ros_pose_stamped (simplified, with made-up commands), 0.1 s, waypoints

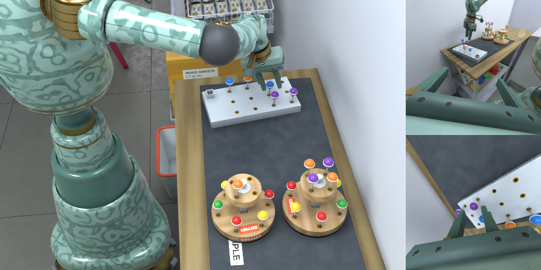R 504 -344 123, 25 -14 -96, -71 65 -28, 36. L 315 133 199, 27 -90 -35, -96 -20 -22, 110. Base. Camera -205 -1184 1095, 33 59 -73, 84 -54 -6
right_pose: {position: {x: 0.5044, y: -0.3437, z: 0.1231}, orientation: {x: -0.403, y: 0.903, z: -0.117, w: 0.089}}
right_gripper: {position: 0.0355}
left_pose: {position: {x: 0.3155, y: 0.1333, z: 0.1987}, orientation: {x: 0.597, y: -0.563, z: 0.495, w: 0.285}}
left_gripper: {position: 0.1100}
base: {forward: 0.0000, left: 0.0000, turn_left: 0.000}

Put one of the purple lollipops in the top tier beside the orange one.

right_pose: {position: {x: 0.5086, y: -0.3426, z: 0.1097}, orientation: {x: -0.403, y: 0.903, z: -0.118, w: 0.092}}
left_pose: {position: {x: 0.3153, y: 0.1327, z: 0.1986}, orientation: {x: 0.597, y: -0.564, z: 0.495, w: 0.286}}
base: {forward: 0.0000, left: 0.0001, turn_left: 0.000}
